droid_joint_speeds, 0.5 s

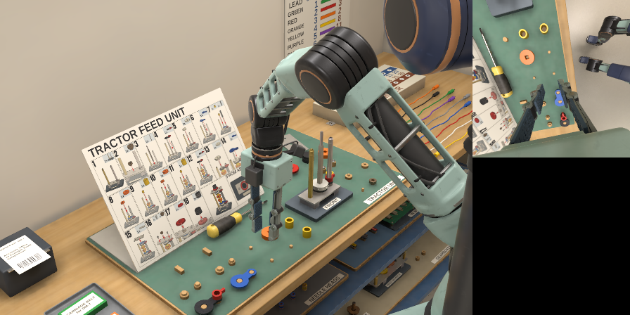R joints -50 39 -41 103 35 52 54, 487 169 910, -3 4 -100, -89 -45 0, 36. Torso joints 353. Base. Camera -520 593 1748, 81 -29 -52, -36 -93 -4

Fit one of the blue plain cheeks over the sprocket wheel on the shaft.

[-0.23, 0.12, 0.08, 0.12, 0.08, -0.25, 0.26, 0.74, 0.000, 0.000, 0.000, 0.000]
